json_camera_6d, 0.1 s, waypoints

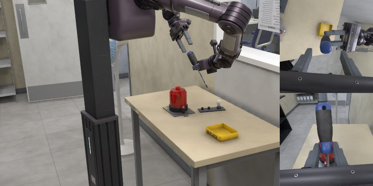R 280 -125 1722, -44 11 89, 87 -20 46, 26. L 232 -232 1767, 36 87 -33, 33 -46 -83, 60. Base. Camera 1476, -5 -95 -31
{"right": {"position": [0.280, -0.125, 1.722], "rotation": [-0.225, -0.974, 0.009, 0.869, -0.196, 0.455], "gripper": 0.026}, "left": {"position": [0.232, -0.232, 1.767], "rotation": [0.872, -0.193, 0.451, 0.327, -0.456, -0.828], "gripper": 0.060}, "base": [0.000, 0.000, 0.000]}

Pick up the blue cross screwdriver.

{"right": {"position": [0.280, -0.125, 1.721], "rotation": [-0.223, -0.975, 0.011, 0.870, -0.194, 0.453], "gripper": 0.000}, "left": {"position": [0.243, -0.204, 1.757], "rotation": [0.878, -0.198, 0.436, 0.311, -0.457, -0.833], "gripper": 0.060}, "base": [0.000, -0.001, 0.000]}
